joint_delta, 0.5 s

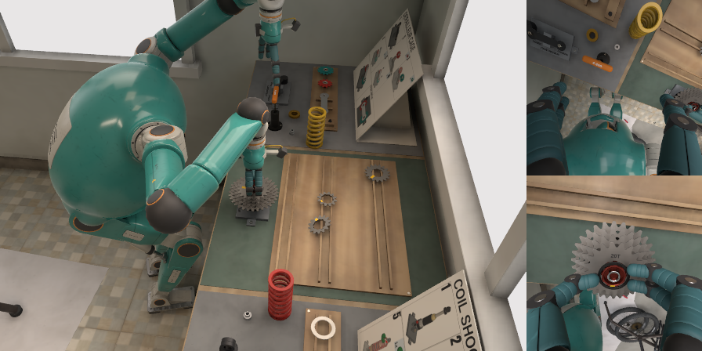R joints 125 122 -61 135 -58 102 -33, 323 -353 84, -1 -1 -100, -18 -98 1, 35, tips 0 -28 130, 12 24 131, -12 24 131. L joints 157 33 -66 71 -62 115 -8, 438 -53 251, 0 0 -100, 0 -100 0, 126, tips 0 75 145, 12 -74 147, -12 -74 147. Torso joints 258. Base. Camera 162 -1197 958, 16 70 -70, 98 -22 0

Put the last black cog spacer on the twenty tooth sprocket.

R491502492507491486498486t500506498i500495499m500495498
